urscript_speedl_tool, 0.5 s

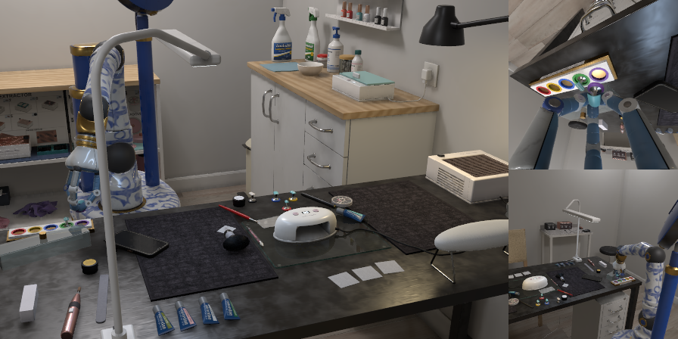R -444 597 1327, -15 89 -42, 82 -13 -56, 2, tips 0 -11 145, 7 4 145, -7 4 145. Base. Camera 1418, 0 35 94, 100 0 0

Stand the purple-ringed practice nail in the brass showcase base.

speedl(in_tool([0.002, -0.001, 0.010, 0.00, 0.00, 0.00]), a=5)
rq_move(255)
set_thumb([0.000, 0.000, 0.000])
set_index([0.000, 0.000, 0.000])
set_middle([0.000, 0.000, 0.000])
set_base([0.000, 0.000, 0.000])
